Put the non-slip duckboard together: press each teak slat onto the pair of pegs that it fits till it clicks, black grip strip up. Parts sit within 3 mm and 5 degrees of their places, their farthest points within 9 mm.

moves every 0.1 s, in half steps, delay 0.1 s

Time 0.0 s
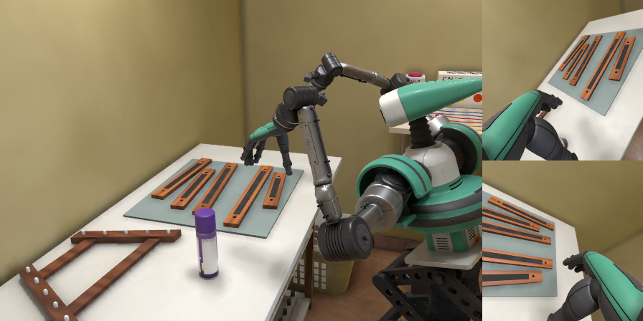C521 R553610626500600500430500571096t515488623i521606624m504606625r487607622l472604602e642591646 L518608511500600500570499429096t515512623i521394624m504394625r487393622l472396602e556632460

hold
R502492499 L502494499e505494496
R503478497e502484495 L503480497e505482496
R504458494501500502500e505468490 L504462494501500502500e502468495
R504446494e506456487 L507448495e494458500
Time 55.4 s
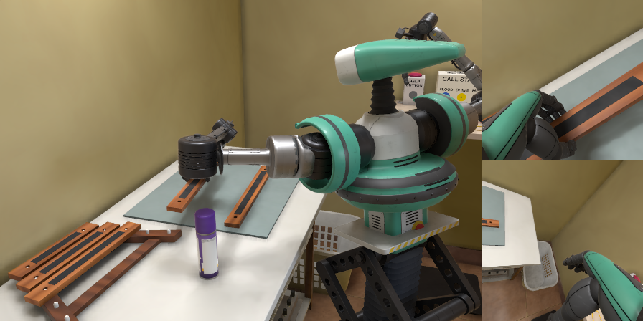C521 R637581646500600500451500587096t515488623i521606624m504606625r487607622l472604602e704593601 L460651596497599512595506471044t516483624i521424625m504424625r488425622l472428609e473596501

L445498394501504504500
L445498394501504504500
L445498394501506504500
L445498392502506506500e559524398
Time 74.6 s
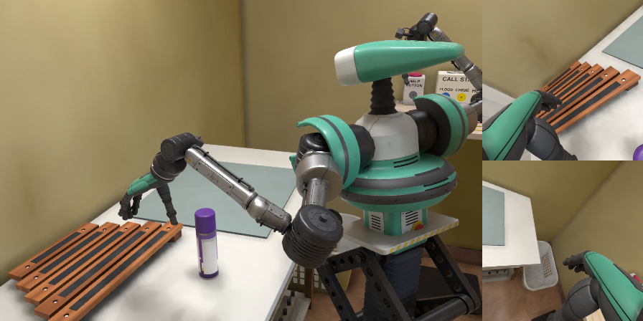C521 R637581647500600500451500587096t515488623i521606624m504606625r487607622l472604602e704593601 L445627485501600500590499457096t515512623i521394624m504394625r487393621l472396602e533614435

hold
hold
hold
hold
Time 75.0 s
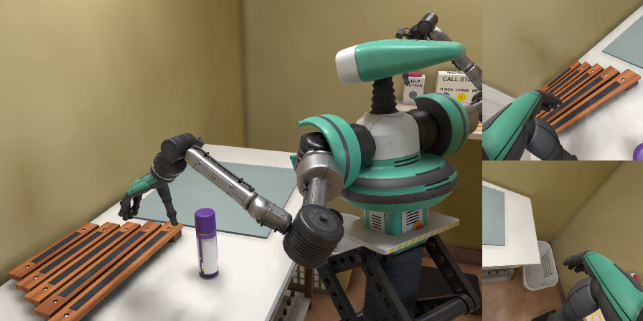C521 R637582646500600500451500587096t515488623i521606624m504606625r487607622l472604602e704593601 L446627484501600500590499457096t515512623i521394624m504394625r487393621l472396602e533614435

hold
hold
hold
hold
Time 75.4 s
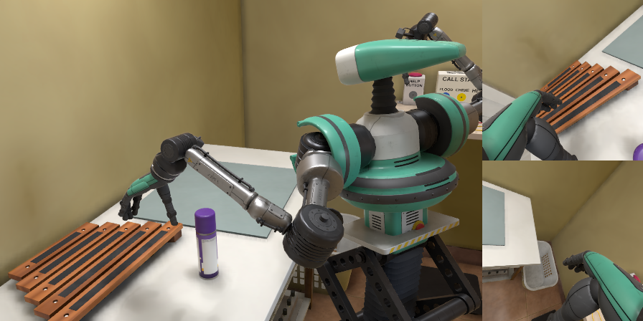C521 R637581646500600500451500587096t515488623i521606624m504606625r487607622l472604602e704593601 L446627484501600500590499457096t515512623i521394624m504394625r487393621l472396602e533614435

hold
hold
hold
hold
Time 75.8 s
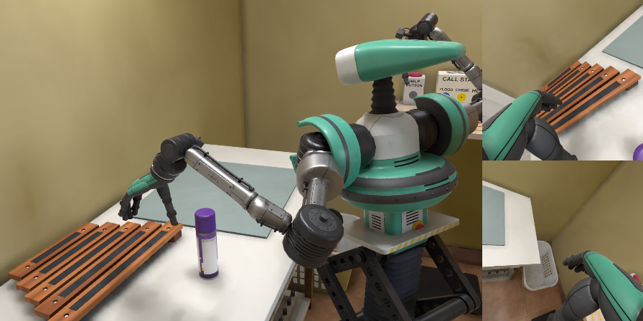C521 R637581646500600500451500587096t515488623i521606624m504606625r487607622l472604602e704593601 L446627484501600500590499457096t515512623i521394624m504394625r487393621l472396602e533614435

done
